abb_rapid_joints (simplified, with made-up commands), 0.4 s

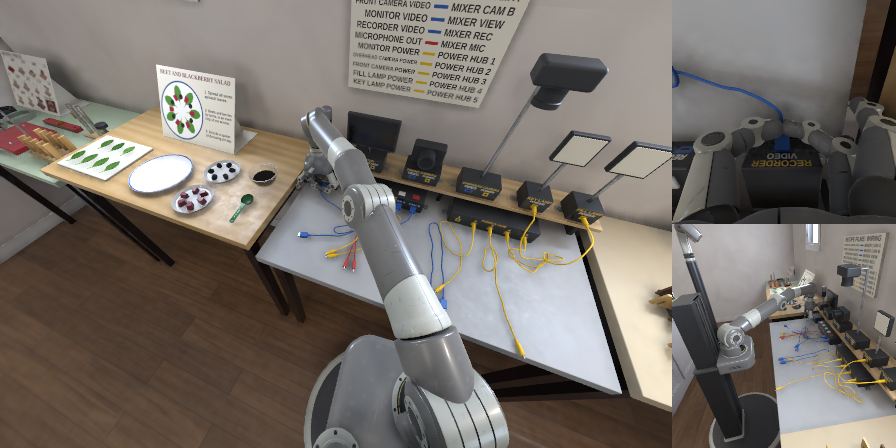R joints -31 73 16 25 -48 105 -74, 682 435 23, -5 -3 -100, 19 98 -4, 0, tips 0 -13 160, 30 94 176, 0 7 162, -30 96 176. Torso joints 658. Base. Head 16 52. Camera 10 177 701, 59 17 -79, 28 -96 0
MoveAbsJ [-31.4,72.5,15.7,24.6,-47.7,105.1,-74.1], v10, fine, tool0;
g_MoveTo 0.0;
Set_thumb [0.0,-12.9,159.6];
Set_index [30.3,94.3,176.2];
Set_middle [0.0,6.7,162.5];
Set_ring [-30.3,95.7,176.2];
Set_torso [658.3];
Set_base [0.0,0.0,0.0];
Set_head [16.1,51.9];

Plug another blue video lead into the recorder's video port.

MoveAbsJ [-30.5,69.1,16.5,31.4,-46.7,100.6,-71.1], v80, fine, tool0;
Set_thumb [0.0,11.2,141.9];
Set_index [30.3,94.7,176.1];
Set_middle [0.0,-25.6,132.7];
Set_ring [-30.3,94.8,176.6];
Set_base [0.3,0.0,0.0];
Set_head [16.2,51.9];
